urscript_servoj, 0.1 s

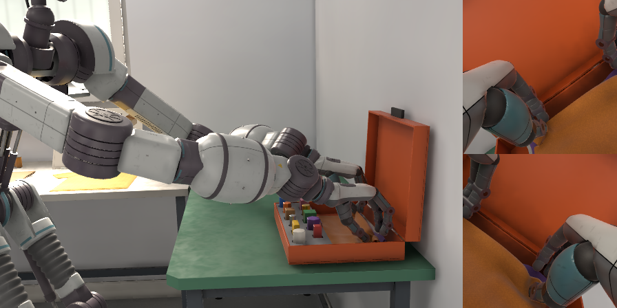R joints 94 12 -92 61 28 -20 52, 951 164 46, 35 24 -91, 74 53 42, 22, tips 22 37 154, 30 79 155, 6 79 155. L joints 58 39 -37 91 6 -59 54, 881 331 53, 33 8 -94, -91 -25 -34, 0, tips 20 -52 152, 29 -67 154, 6 -64 153. Torso joints 467. Camera 1138 -1027 461, -41 89 -18, 91 42 -4
servoj([1.6347, 0.2112, -1.6045, 1.0633, 0.4964, -0.3403, 0.9109]) # right
rq_move(209) # right
set_thumb([0.022, 0.037, 0.154]) # right
set_index([0.030, 0.079, 0.155]) # right
set_middle([0.006, 0.079, 0.155]) # right
servoj([1.0083, 0.6801, -0.6482, 1.5962, 0.1056, -1.0262, 0.9506]) # left
rq_move(255) # left
set_thumb([0.020, -0.052, 0.152]) # left
set_index([0.029, -0.067, 0.154]) # left
set_middle([0.006, -0.064, 0.153]) # left
set_torso([0.467])

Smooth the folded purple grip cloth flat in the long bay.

servoj([1.6437, 0.2090, -1.6276, 1.0599, 0.4850, -0.3330, 0.9436]) # right
rq_move(217) # right
set_thumb([0.022, 0.041, 0.154]) # right
set_index([0.030, 0.077, 0.155]) # right
set_middle([0.006, 0.077, 0.155]) # right
servoj([1.0062, 0.6796, -0.6489, 1.5940, 0.1045, -1.0241, 0.9513]) # left
set_thumb([0.023, -0.058, 0.150]) # left
set_index([0.029, -0.060, 0.152]) # left
set_middle([0.006, -0.062, 0.152]) # left
set_torso([0.468])
